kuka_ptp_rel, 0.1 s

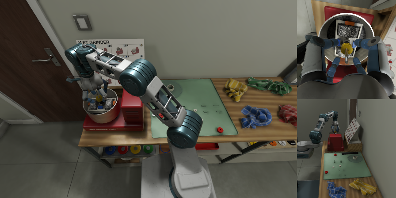R joints -7 -53 41 57 1 82 96, 468 444 228, 0 0 -100, 80 -60 0, 69, tips 0 -45 157, 44 0 157, 0 44 157, -44 0 157. Torso joints 591. Base. Camera 15 163 776, 62 0 -79, -1 -100 0

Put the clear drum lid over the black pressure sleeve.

PTP_REL {A1 0.00, A2 0.29, A3 -1.76, A4 -0.06, A5 0.49, A6 1.78, A7 -0.40}
GRIP(72.1)
